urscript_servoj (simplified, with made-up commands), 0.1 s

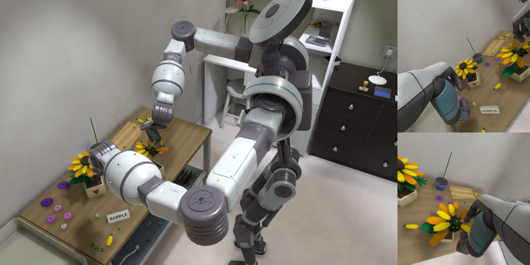R joints 109 7 -111 110 -108 94 -33, 530 126 240, -10 8 -99, 73 -67 -12, 14, tips 24 34 133, 26 82 136, 9 54 93. L joints 107 84 -104 112 88 -44 -3, 602 439 303, 0 0 -100, -87 49 0, 14, tips 24 -34 133, 26 -82 135, 9 -54 93. Torso joints 545. Base. Camera -27 1146 1271, 24 -73 -64, -95 -31 0
right: servoj([1.8947, 0.1265, -1.9419, 1.9213, -1.8818, 1.6370, -0.5789])
right: rq_move(225)
right: set_thumb([0.024, 0.034, 0.133])
right: set_index([0.026, 0.082, 0.136])
right: set_middle([0.009, 0.054, 0.093])
left: servoj([1.8731, 1.4678, -1.8219, 1.9463, 1.5430, -0.7709, -0.0447])
left: rq_move(225)
left: set_thumb([0.024, -0.034, 0.133])
left: set_index([0.026, -0.082, 0.135])
left: set_middle([0.009, -0.054, 0.093])
set_torso([0.545])
set_base([0.000, 0.000, 0.0000])

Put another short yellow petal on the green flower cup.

right: servoj([1.8967, 0.1288, -1.9405, 1.9221, -1.8797, 1.6373, -0.5817])
right: rq_move(226)
right: set_index([0.026, 0.082, 0.135])
right: set_middle([0.009, 0.054, 0.092])
left: servoj([1.8724, 1.4671, -1.8225, 1.9451, 1.5435, -0.7704, -0.0453])
set_base([0.000, 0.000, -0.0001])
